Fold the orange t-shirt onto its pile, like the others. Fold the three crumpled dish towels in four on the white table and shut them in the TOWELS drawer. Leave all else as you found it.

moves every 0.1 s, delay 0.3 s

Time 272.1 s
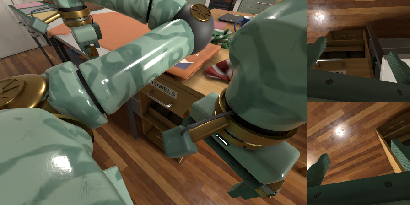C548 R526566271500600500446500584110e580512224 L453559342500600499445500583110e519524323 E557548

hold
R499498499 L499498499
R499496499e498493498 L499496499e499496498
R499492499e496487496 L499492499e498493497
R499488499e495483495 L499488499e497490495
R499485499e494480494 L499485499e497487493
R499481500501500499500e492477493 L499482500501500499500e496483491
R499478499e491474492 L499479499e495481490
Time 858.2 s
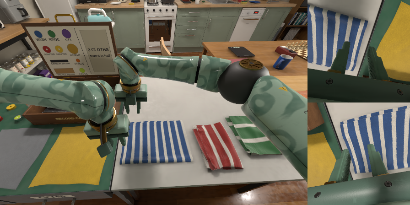C546 R480603336495600500600505505032e547541305 L470603299505600500400505495032e396533294 E500546

R500523500e503518509 L500523499e502515509
R500521499e503518510 L500521499e502514509
R500519499e504517510 L500520500e502513509
R500514499501500500500e504515510 L501515500501500500500e502509508
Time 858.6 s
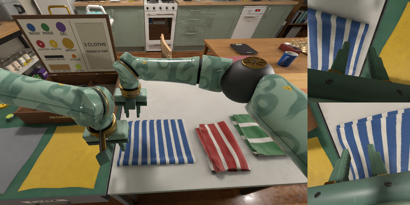C546 R480605332495600499600505505032e548538304 L470604295505600499400505495032e397528293 E500546

Re503506506 L501506499e502500504
Le501495501
hold
hold
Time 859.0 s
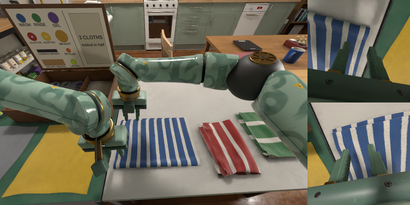C546 R479602326495600500600505505032e550535303 L470602290505600500400505495032e398524291 E500546

hold
R497501500
R492500499500500499500 L500500498
R488502500 L499501498
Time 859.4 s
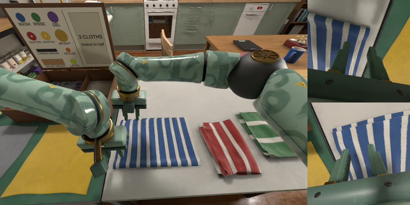C546 R480601326495600500600505505032e550535303 L470602290505600500400505495032e399522292 E500546

R486503500500500498500 L499503499
R486504500 L500504499
R487505500501500499500 L500505499
R489506500501500499500 L500506499
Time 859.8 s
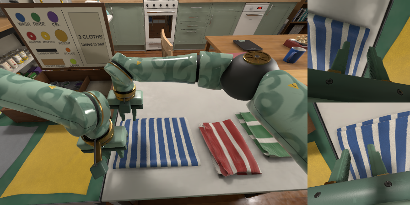C546 R476602327496600500600504505032e546535303 L470602289505600500400505495032e399523292 E500546

R491506500500500498500 L500506499
R493507500500500498500 L499506499
R495507500 L499507499
R497508500500500499500 L500508499
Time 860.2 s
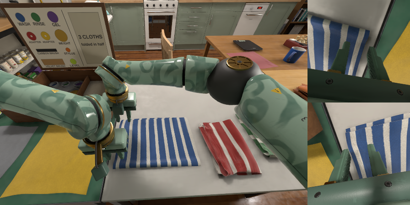C546 R471604327498600500600502505032e539537301 L470605289505600500400505495032e399524292 E500546

R498509500 L500509500
R499511499500500499500 L500511500
R499512499 L500512500
R500510500501500499500 L500510499
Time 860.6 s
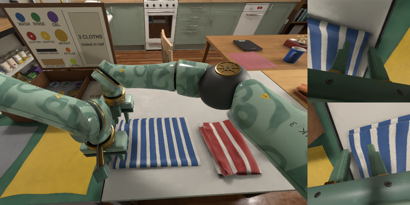C546 R469608327500600499600500505032e534539300 L470608289505600500400505495032e399526293 E500546

R500507500 L500507499
L500504499
R500501499 L500501500
hold
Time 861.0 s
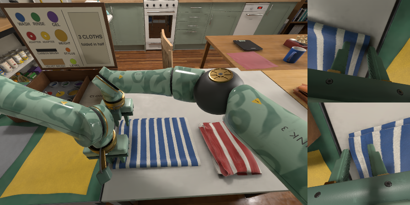C546 R469612327502600500600498505032e532542299 L470612289505600499400505495032e399530294 E500546

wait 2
R500500500 L500500499
R500501500 L500501499
R500502499 L500502499
R500503499 L500502500
hold
